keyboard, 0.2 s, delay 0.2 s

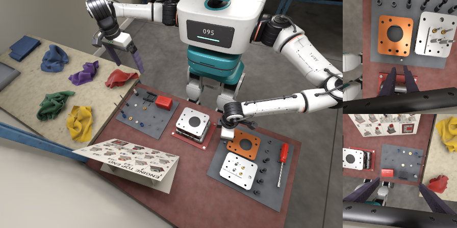R -272 507 536, 0 100 0, -88 0 48, 128. L 147 778 270, 0 100 1, -24 1 -97, 24. Base. Camera 866, -13 88 47, 99 15 0

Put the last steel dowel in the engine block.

L> d2 f9 s2 e2
